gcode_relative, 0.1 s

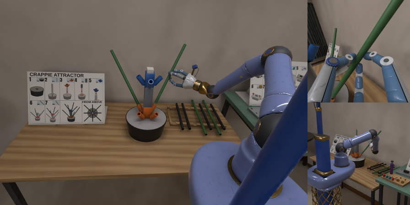R 685 107 307, 67 73 11, 62 -48 -61, 21, tips 0 -15 148, 17 11 147, -17 11 147. Base. Camera -218 419 704, 82 -20 -53, -19 -98 8

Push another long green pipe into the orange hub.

G91 G1 X-1.4 Y1.0 Z-2.9 A0.0 B0.0 C0.0 S6.3
